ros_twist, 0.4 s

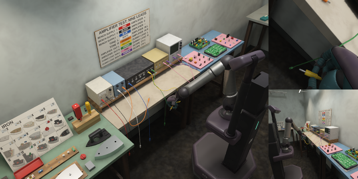R 385 270 745, -8 -10 -99, 99 13 -9, 0, tips 18 34 106, 19 55 108, 6 45 63, -10 43 56, -22 42 51. Base. Camera -496 1310 2113, 60 -46 -65, -65 -76 -6

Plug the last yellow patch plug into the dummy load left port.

twist: {linear: {x: 0.014, y: -0.021, z: 0.200}, angular: {x: 0.31, y: 0.16, z: -0.47}}
gripper: {position: 0.000}
thumb: {thumb_x: 0.000, thumb_y: 0.000, thumb_z: 0.000}
index: {index_x: 0.000, index_y: 0.000, index_z: 0.000}
middle: {middle_x: 0.000, middle_y: 0.000, middle_z: 0.000}
ring: {ring_x: 0.000, ring_y: 0.000, ring_z: 0.000}
little: {little_x: 0.000, little_y: 0.000, little_z: 0.000}
cmd_vel: {linear: {x: 0.000, y: 0.000}, angular: {z: 0.000}}
